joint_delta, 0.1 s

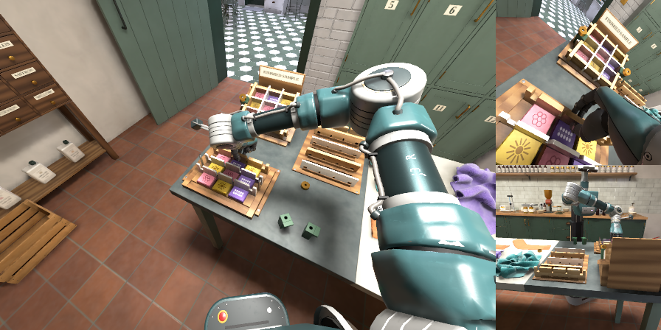R joints 98 21 -114 99 59 -83 119, 574 -28 62, 1 1 -100, 84 -54 0, 13, tips 15 33 124, 24 60 125, 7 61 125, -10 40 63, -20 37 58. Torso joints 638. Base. Camera 130 -10 553, 62 -6 -78, -10 -99 0

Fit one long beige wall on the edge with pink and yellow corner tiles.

R524508504509520495489508t500496500i500504500m500504500r500500502l500500500 T501
